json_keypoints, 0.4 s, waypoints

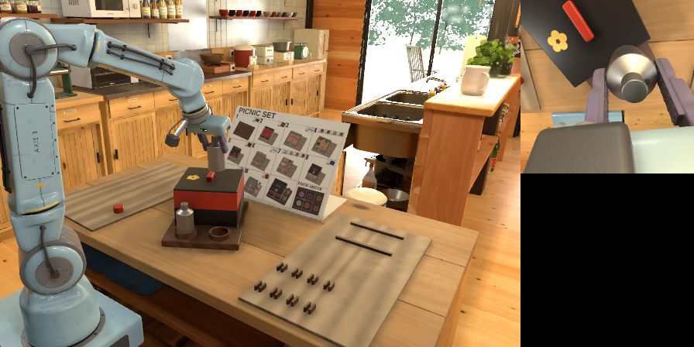R 459 -75 248, 40 1 -91, 13 -99 5, 43. Base. Camera -310 -752 563, 78 52 -36, 56 -83 2
{"arm": {"points": [410.5, -76.5, 357.5, 454.8, -44.2, 246.2, 463.3, -106.7, 249.4]}, "base": [0.0, 0.0, 0.000]}

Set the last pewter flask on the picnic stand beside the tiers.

{"arm": {"points": [374.9, -111.4, 255.7, 418.3, -80.5, 144.3, 428.7, -137.8, 147.7]}, "base": [0.0, -0.1, 0.000]}
